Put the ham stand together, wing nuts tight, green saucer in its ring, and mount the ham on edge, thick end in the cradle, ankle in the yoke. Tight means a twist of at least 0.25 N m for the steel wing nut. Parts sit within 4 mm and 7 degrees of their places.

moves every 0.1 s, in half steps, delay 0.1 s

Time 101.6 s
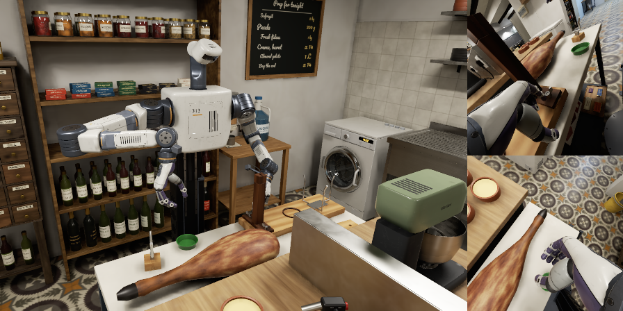C520 R456640512552585509428549450034t515522625i521571625m504571625r488572622l472574609e367590523 L533695602481596481519522596046t515497624i516417626m506456574r490459566l478461559e530635711

R448566502498516534500 L494500474i498493499
R448568502499516536500 L495500485i499491499
R451568503498516534500 Li499490499
R451566503500516533500 Li500492499
R449566504500516533500e523520492 Li501493499
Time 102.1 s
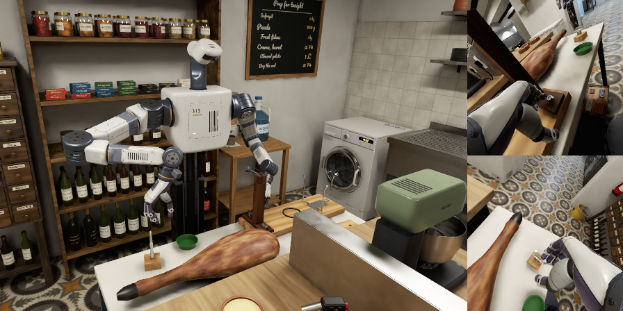C520 R441658513523597502410522462034t515522625i521571625m504571625r488572622l472574609e371596522 L532695599482596481518522596049t515497624i513411625m506456574r490459566l478461559e530639708

R451568503498514534500e530506484
R456560501497514530500e531498481 Li502495500
R476532500500508518500e521498488 Li502497500
hold
R498498501500500500500 Li501498500
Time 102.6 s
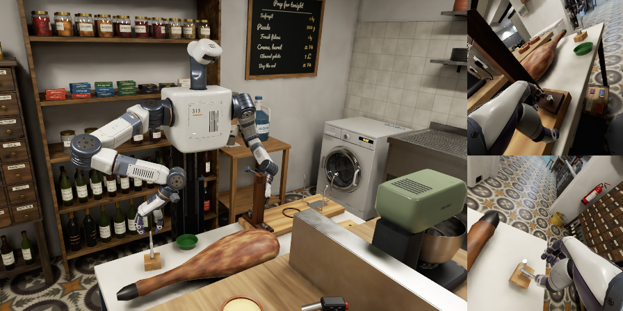C520 R430672513500600500404500472034t515522625i521571625m504571625r488572622l472574609e378599518 L532695598482596481518522596051t515497624i515407625m506456574r490459566l478461559e530639708

Li501499500
R500500500 Li501499501
Li501500501
hold
Li501501500
hold
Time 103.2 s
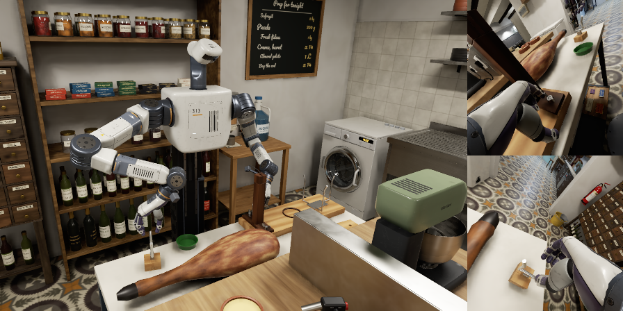C520 R430672513500600500404500472034t515522625i521571625m504571625r488572622l472574609e378598518 L532695598482596481518522596050t515497624i515408626m506456574r490459566l478461559e530638708

Li501501500
R500508500t500503500i500499500r500498500l500498500 L495500498i501501500
R501532502t500508498i500497499m500498499e514500493 L488500493
R501556502t500503500i500499500m500499500e522504490 L478500491i501501500
R500566500t500499500i500499500m500498500 L473500495
R498570501 L474500501
R498568501 L476500509
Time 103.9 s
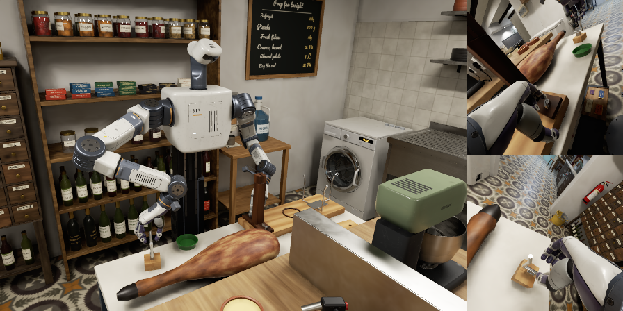C520 R430682513500600500404500472029t515526624i521569625m504570625r488570622l472572609e381600517 L528695597482596481518522596049t515497624i515410626m506456574r490459566l478461559e527640707

R498562501 L477500517
R500548500 L484500523
R500530500 L491500524
R501514502
L498500505i501503500
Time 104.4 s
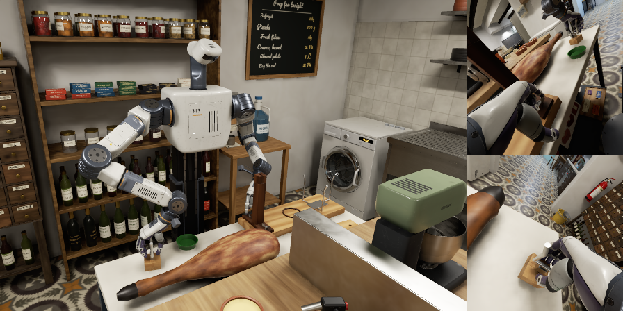C520 R430697513500600500404500472030t515524624i521569625m504569625r488570622l472572609e386608517 L524695602482596481518522596051t515497624i515407625m506456574r490459566l478461559e524636711

Li501504500
Li501505500
Rt501505500i500494500m500494500
Rt502520498i500487497m500489498
Rt503522497i500485496m500489498 Li500504501
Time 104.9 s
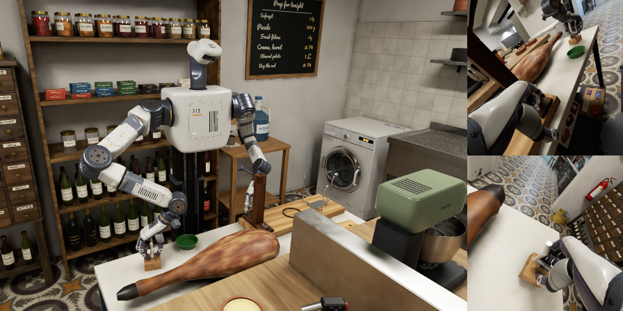C520 R430697514500600500404500472027t515525624i521568625m504568625r488570622l472572609e385608517 L524695602482596481518522596050t515497624i516408625m506456574r490459566l478461559e524636711

Rt503520496i500485495m500489497
Rt503526491i499486494m500489496
Rt503530488i499486494m500489496
Rt503531487i499486494
Rm501489495
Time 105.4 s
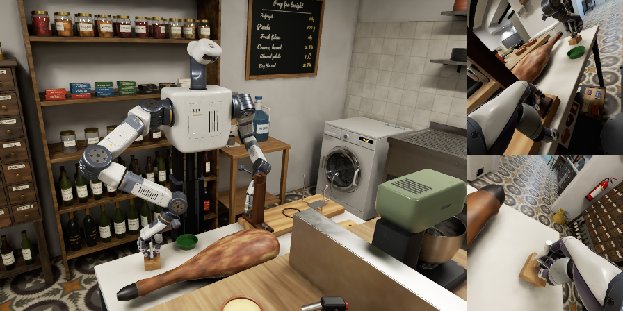C520 R430697514500600500404500472008t517536625i522560624m503559625r488570622l472572609e385607517 L524695602482596481518522596050t515497624i515409625m506456574r490459566l478461559e524636711

Rt502530487
hold
hold
R497492499 L505500511
R497484499 L510500522e505482515
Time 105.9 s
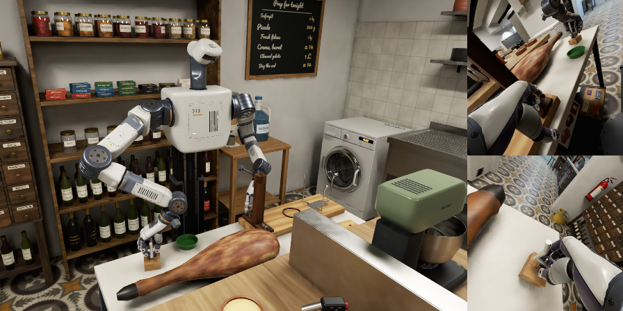C520 R430697514500600500404500472008t517537625i523560624m503560625r488570622l472572609e385607517 L524695602482596481518522596050t515497624i515409625m506456574r490459566l478461559e524636711

R500478500 L517500521i499504500
R501476502 L521500517
R501474502 L527502510i499505500
R503474501 L529502502
R502466499 L529500491i499504501
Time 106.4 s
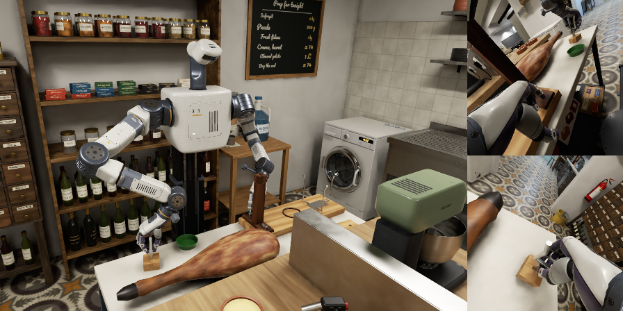C520 R430691514500600500404500472008t517537625i523560624m503560625r488570622l472572609e383605517 L528695606481596481519522596049t515497624i516411625m506456574r490459566l478461559e528632714

R502460499 L524500484
R500472500 L516500488i498499500
R500490500 Li498496499
Li498495499
Li498494499
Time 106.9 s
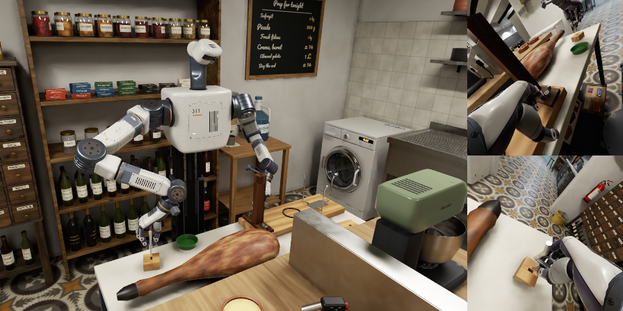C520 R430685514500600500404500472008t517537625i523560624m503560625r488570622l472572609e382602517 L532695604481596481519522596047t515497624i515415626m506456574r490459566l478461559e532633713

Li499493499
L502500490
L504500480i500493499
L499500474
L493500472i500493499
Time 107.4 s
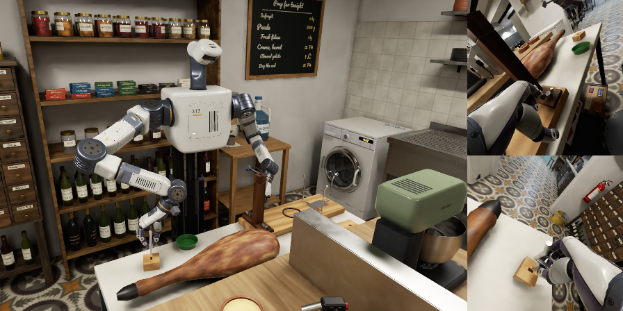C520 R430684514500600500404500472008t517537625i523560624m503560625r488570622l472572609e382602517 L533695602482596481519522596048t515497624i515412625m506456574r490459566l478461559e532635711

L486500476i500492499
L480500481
L473498490i501495500
L472498498
L473500508i501501501
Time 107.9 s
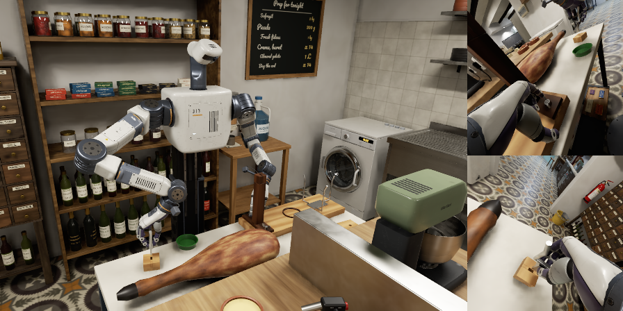C520 R430685513500600500404500472008t517537625i523560624m503560625r488570622l472572609e382602517 L528695597482596481518522596053t515497624i514403624m506456574r490459566l478461559e529640707

L478502515i501503501
L485502520i500505500
L491500524i500504500e487480519
R500498500 L499500527
L507500523
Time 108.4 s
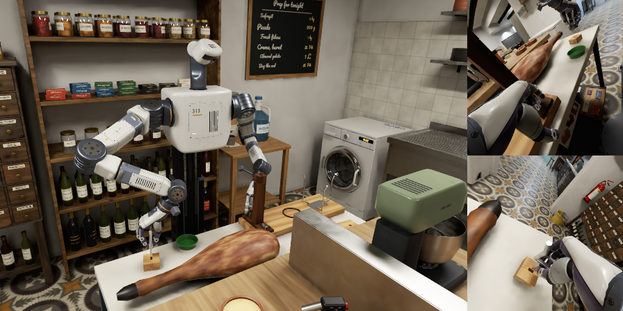C520 R430685514500600500404500472008t517537625i523560624m503560625r488570622l472572609e382602517 L524695602482596481518522596050t515497624i515409625m506456574r490459566l478461559e525637711

L514502520
L519502517
L525500510
L526500503
L526500494
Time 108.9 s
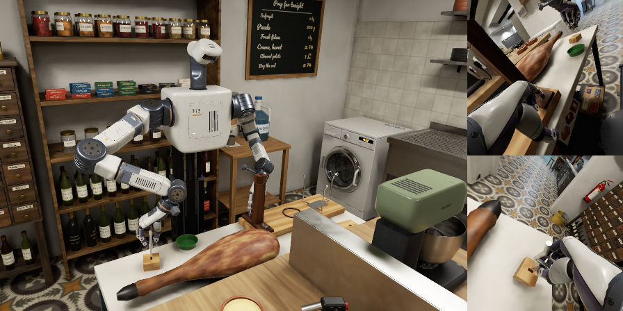C520 R430685514500600500404500472008t517537625i523560624m503560625r488570622l472572609e382602517 L529696606481596481519522596050t515497624i516408625m506456574r490459566l478461559e530631714

L524500486i498502500
L524500480i497502500
L518502474
L506502471i497498500
L495500471i498496499
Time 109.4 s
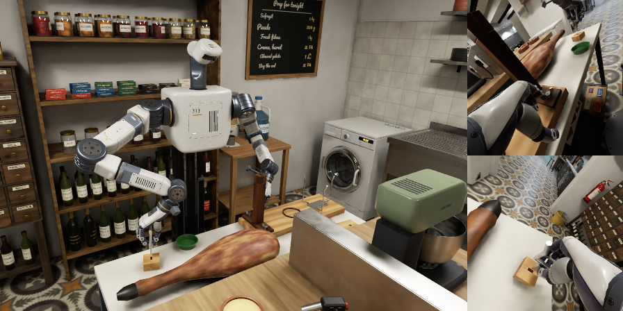C520 R430684514500600500404500472008t517537625i523560624m503560625r488570622l472572609e382602517 L533696602481596481519522596047t515497624i515414626m506456574r490459566l478461559e534634711

L486500476i498493499
L480498481i499492499
L474498488i500493499
L471500496i501494499
L473500504i502495500
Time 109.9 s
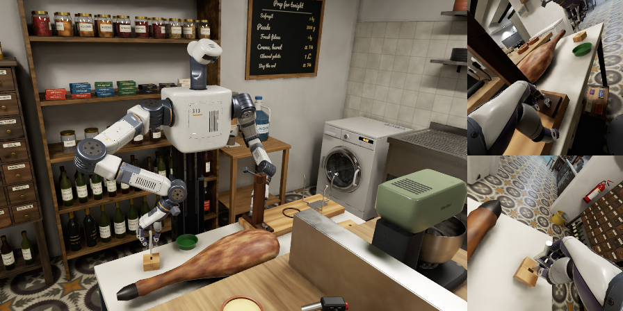C520 R430684514500600500404500472008t517537625i523560624m503560625r488570622l472572609e382602517 L529696597482596481518522596050t515497624i513409625m506456574r490459566l478461559e531639708

L475500512
L481500520
L488500526i502502501
L498500528i502504501e494478520
L506500526i502506501e501478517
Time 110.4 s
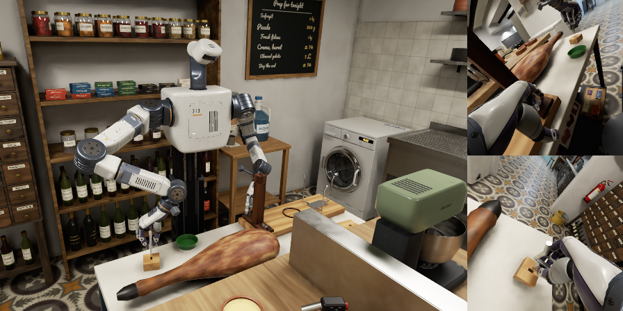C520 R430685513500600500404500472008t517537625i523560624m503560625r488570622l472572609e382602517 L524696602482596481518522596053t515497624i514403625m506456574r490459566l478461559e527636711

L513502523i502507501e514478516
L519502517i501508501e521480512
L524502513e523484507
L529502506i499508500e525490501
L530502497i498508500e522500496
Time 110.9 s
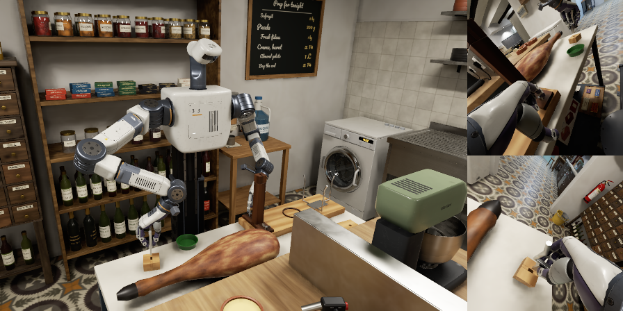C520 R430685513500600500404500472008t517537625i523560624m503560625r488570622l472572609e382602517 L528696606481596481519522596051t515497624i517407625m506456574r490459566l478461559e530631714

L527500487e519508489
L521500479
L517500474i497499500
L507500472i497496500
L498500472i498494500
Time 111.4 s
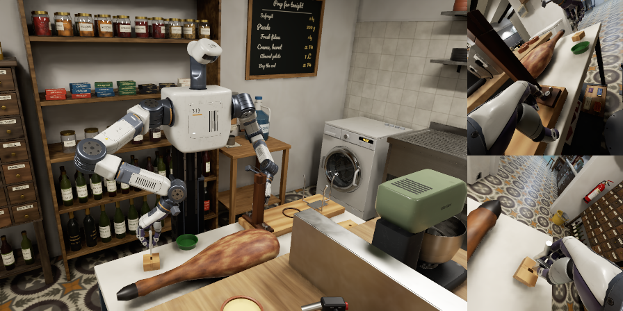C520 R430684514500600500404500472008t517537625i523560624m503560625r488570622l472572609e382602517 L533696602481596481519522596046t515497624i515416626m506456574r490459566l478461559e534633711

L490500474i498493500
L483498477i499491499
L475498485i500491499
L472498493i501492499
L479498499i502494499
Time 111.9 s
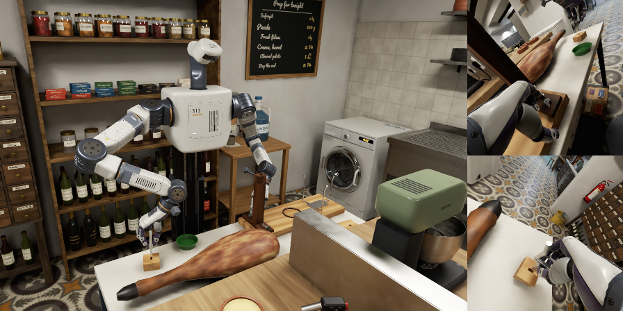C520 R430685514500600500404500472008t517537625i523560624m503560625r488570622l472572609e382602517 L529696597482596481518522596049t515497624i513410625m506456574r490459566l478461559e532638708

L489500501
Li502499500
Li502501501
Lt500497500i501503501
L497498499502496490500t500488500
L495496494506490475500t500488500
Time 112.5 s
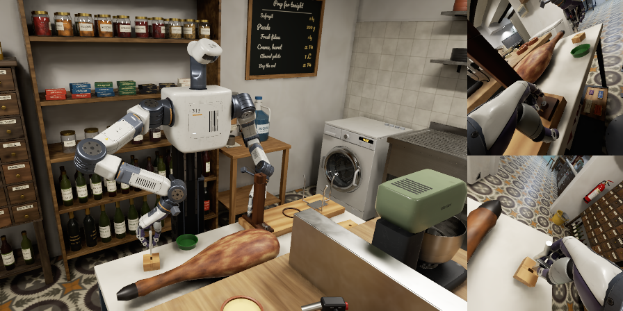C520 R430685513500600500404500472008t517537625i523560624m503560625r488570622l472572609e382602517 L527696597482596481518522596052t515497624i515404625m506456574r490459566l478461559e530639708

L493494490509488467500t500489500
L493492490509486467500t500490500
L496494491509486467500t500491500
L496496491511486466500t500492500e416512476
L494496492510486464500t500493500e426506475
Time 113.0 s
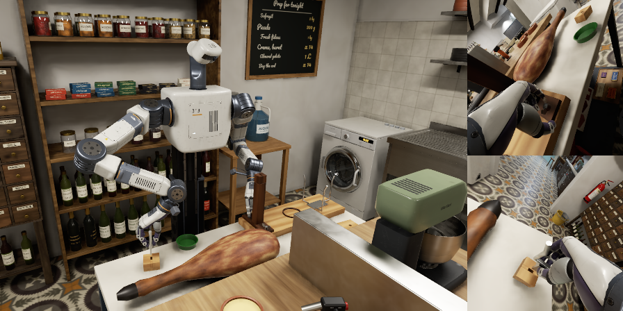C520 R430685514500600500404500472008t517537625i523560624m503560625r488570622l472572609e382602517 L526695595509599487512512599033t515479624i515407625m506456574r490459566l478461559e506644704

L492496493508486465500t501500499i500507500e427500477
L492498493510488469500t501502500i500502500e433498476
L492500493509490472500t500499500i500512500e450498477
L496500491504492480500t500499500i500513500e473502486
L499500494t500498500i500512500e502506495
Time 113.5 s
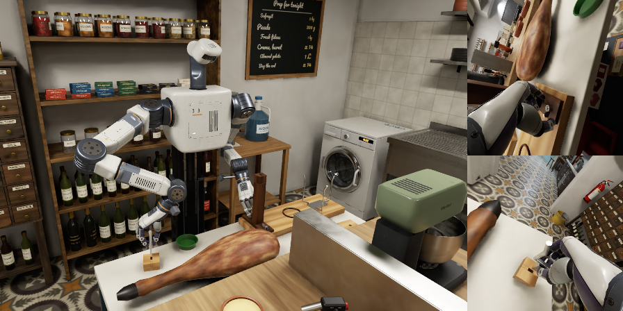C520 R430684514500600500404500472008t517537625i523560624m503560625r488570622l472572609e382602517 L525694594539592499502501600026t515476624i515413625m506456574r490459566l478461559e489644697

L502500495t500498500i500512500e517508499
L502500495i500512500e522508499
L500502496t500498500i500505500e522508499
L500502496t500498500i500505500e520508500
L499500494t501488497i502512497m500500499r500500499l501500499e514506498
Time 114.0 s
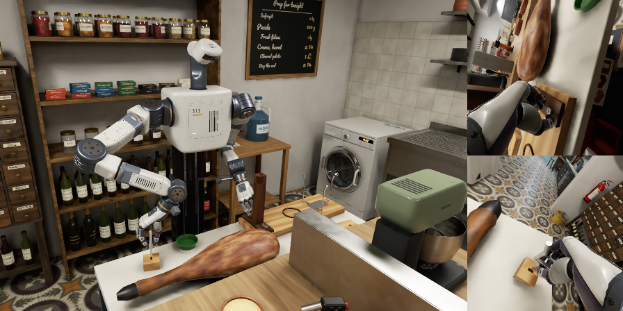C520 R430684514500600500404500472008t517537625i523560624m503560625r488570622l472572609e382602517 L526694592542591500500500600014t515473624i515432626m506456574r490459566l478461559e492646696

Lt502475492i504525491m500500497r500500497l501500497
L499500498500512500500t502474490i504526489
L500500500500526500500t502486495i502513495m500500497r500500497l501499497
L500502500500534500500t502498500i500500501m500500497r500500497l501499497
L499502503500536500500t501503501i499494502m500500497
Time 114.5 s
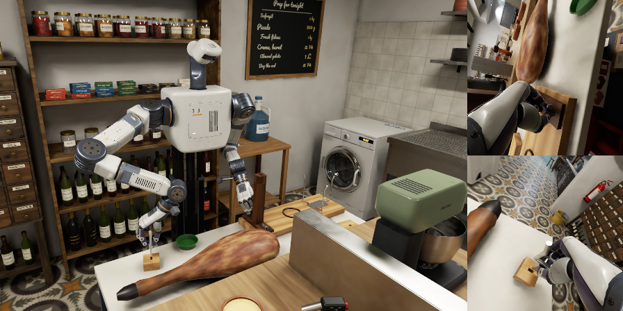C520 R430684514500600500404500472008t517537625i523560624m503560625r488570622l472572609e382602517 L526694591542591495512500599000t515461622i517447622m506456570r490460562l479460556e505647699

L499502503500538500500t500505501i498493502m500500497r500500497l500500498
L499504503500538500500t500506502i499494502m500500497l500499498
L501502502501536502500t500509502i499493502m500500501r499499501l500500502
L504502503501536502500t500509502m500502505r500501504l500501504
L505504502500538500500t500509502l500501503
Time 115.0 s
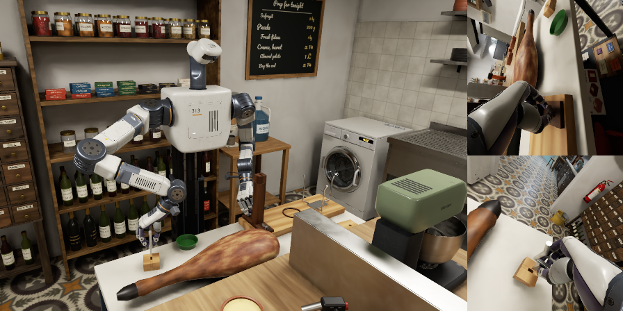C520 R430685514500600500404500472008t517537625i523560624m503560625r488570622l472572609e382602517 L525694591539591482542500591003t515465623i516439625m507456567r490459559l479460553e527645702

L504502503500538500500t500506501m500501504r500501503l500500502
L503500501498536501500t500501500r500500502l500500502
L501500502499536503500t500498500m500499502
L503500501501536502500r500500502l500500502
L503500501500536500500t499497500r500499501
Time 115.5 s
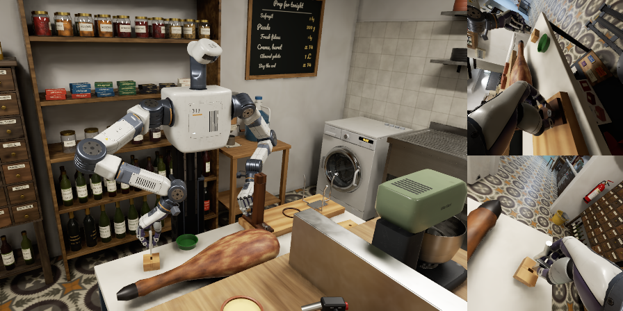C520 R430684514500600500404500472008t517537625i523560624m503560625r488570622l472572609e382602517 L525694591530591470570500571013t516474625i515435625m507458573r490460565l479461558e555637698

L503500501500536500500t499496499r500499501
L503500501500536500500
L502500499500538500500t498496499
L502500499501538502500i500501500
L504500498499536503500t498496499
